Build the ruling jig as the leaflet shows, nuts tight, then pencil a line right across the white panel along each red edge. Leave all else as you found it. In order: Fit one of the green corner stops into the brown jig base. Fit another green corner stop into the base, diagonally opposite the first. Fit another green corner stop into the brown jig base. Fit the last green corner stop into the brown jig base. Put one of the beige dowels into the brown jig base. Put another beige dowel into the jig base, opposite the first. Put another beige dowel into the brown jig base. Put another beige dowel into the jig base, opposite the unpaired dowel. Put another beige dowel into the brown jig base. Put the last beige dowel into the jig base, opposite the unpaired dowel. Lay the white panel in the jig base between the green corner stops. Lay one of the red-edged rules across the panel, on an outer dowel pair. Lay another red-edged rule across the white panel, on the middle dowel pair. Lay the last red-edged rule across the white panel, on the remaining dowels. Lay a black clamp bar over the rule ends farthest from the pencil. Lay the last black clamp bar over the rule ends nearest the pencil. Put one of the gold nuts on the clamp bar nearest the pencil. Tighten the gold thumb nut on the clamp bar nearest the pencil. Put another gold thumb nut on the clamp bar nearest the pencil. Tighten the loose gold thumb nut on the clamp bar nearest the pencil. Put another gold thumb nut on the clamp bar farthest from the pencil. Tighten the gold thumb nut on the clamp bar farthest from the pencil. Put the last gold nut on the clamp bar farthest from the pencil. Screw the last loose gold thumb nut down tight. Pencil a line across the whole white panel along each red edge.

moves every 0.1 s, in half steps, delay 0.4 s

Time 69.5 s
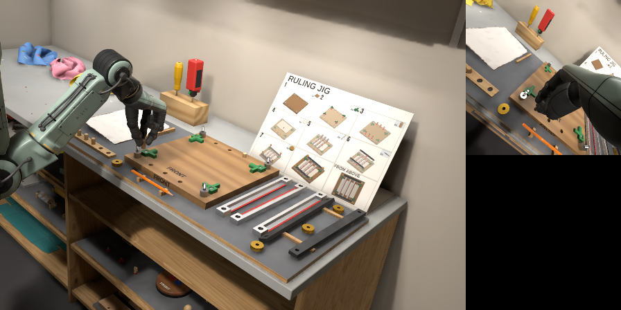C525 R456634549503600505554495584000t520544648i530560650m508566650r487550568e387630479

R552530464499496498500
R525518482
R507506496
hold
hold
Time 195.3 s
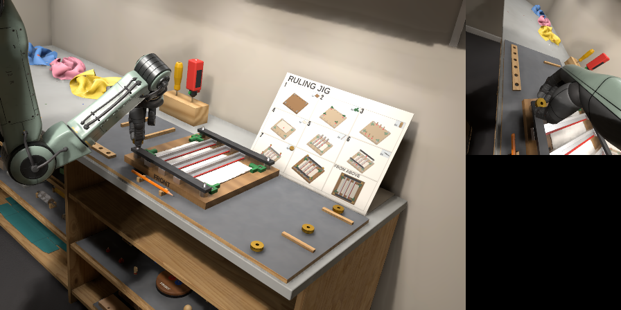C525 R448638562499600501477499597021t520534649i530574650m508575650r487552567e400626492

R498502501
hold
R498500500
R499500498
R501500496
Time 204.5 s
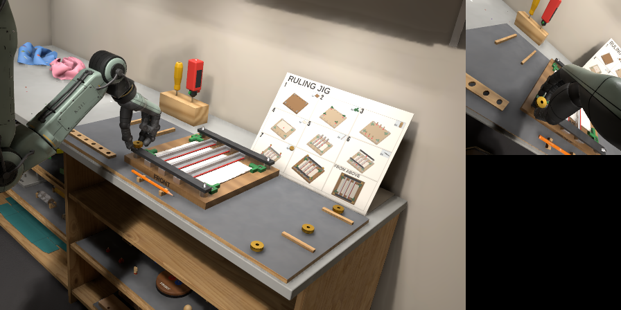C525 R448640561499600498557502582030t520532649i530581650m508581650r487551568e386626480

R502502499500434500500r500499504
R502500500500472502500m501500500
R500500500500494502500
hold
Ri500498500m500499500r500500501
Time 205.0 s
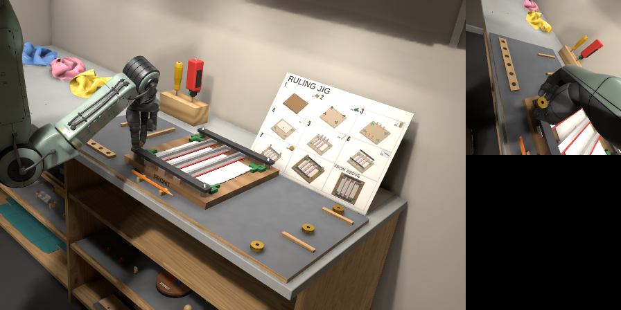C525 R448641561501600499487501599031t520532649i531582650m508581650r487549577e397626489

R500500502500502500500t500504500i500495500m500496500
R500500502500504500500t500505500i500494500m500495500
R498498500500510500500m500495500
R499498498500516500500t499500500m500499500
R499500498500526500500t500505498i500496498m499497498r500500498
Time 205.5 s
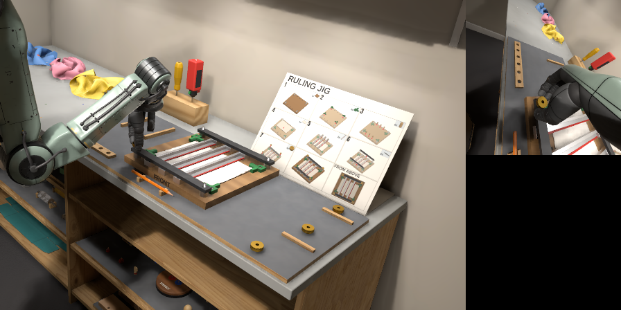C525 R449641561500600499475501597031t520531649i531581650m509581650r487548579e400626491

R500500500500540500500t501509497i499494498m499495497r500500496
R500500500500554500500t501511497i499493498m499493497
R500500500500568500500m500494498r500500496
R498500500500574500500r500500497
R498498500500572498500r500500497
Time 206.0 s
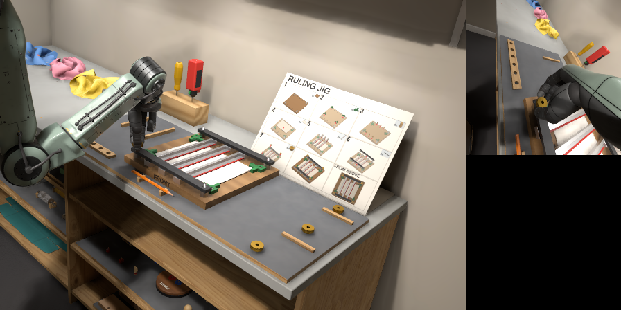C525 R448641562500600499487501599024t519535648i531577650m508578650r487549580e397626490

R500500498500568498500r500501497
R500500498500566498500
R498498500498568500500t502510498r500501497
R498500500498568500500
R500500500500568500500r500501497
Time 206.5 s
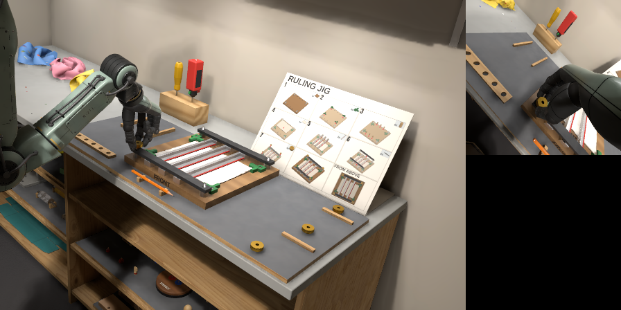C525 R448641562498600499547502588021t518536648i531576650m508577650r487549574e387626481

R500498500500570500500
R500500500498574500500
R500500500498568500500r500501499
R498498500498540500500
hold
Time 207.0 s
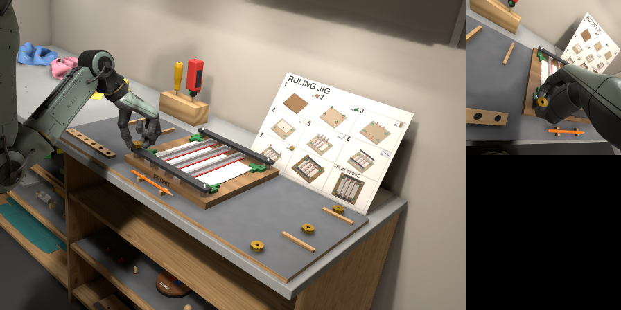C525 R448641562498600500591502542021t519536648i531576650m508577650r487550570e388626480

Rt501508498m500495499
R500500498500500502500t501510497m500495498
Ri498493498
hold
R499498498500498500500t501507499i499495499m500497499
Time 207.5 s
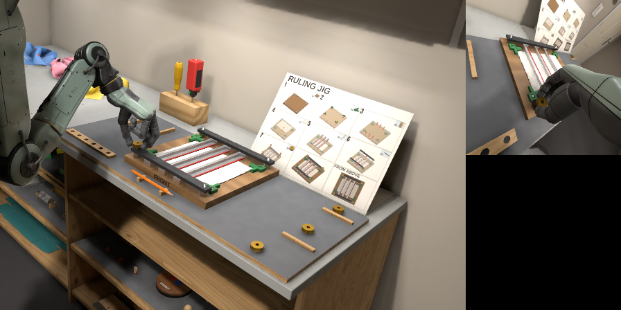C525 R448641562499600500600501497021t519536648i531576650m508577650r487551568e392626488

R499498498500492500500t500501500i500499500m500499500
R499498498500482500500t500499500i501500500m500501500
R499498498500466500500i500501500
R500496500500450500500t499499500m500501500
R500496500500438500500t500499500i499500500m500501500
